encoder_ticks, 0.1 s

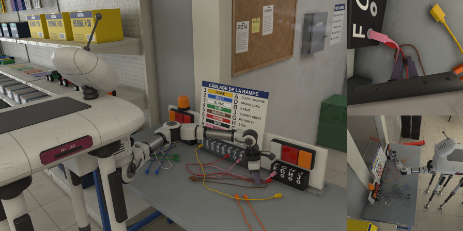R joints -18 91 92 83 -91 -77 -4, 801 -267 14, 10 -17 -98, -87 -49 0, 14. Torso joints 637. Base. Camera -255 -865 800, 63 69 -35, 72 -69 -6
1838,3086,3096,2992,1017,1174,2001,14,637,0,0,2048

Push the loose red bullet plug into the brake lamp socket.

1838,3085,3097,2992,1018,1175,2001,0,637,0,0,2048
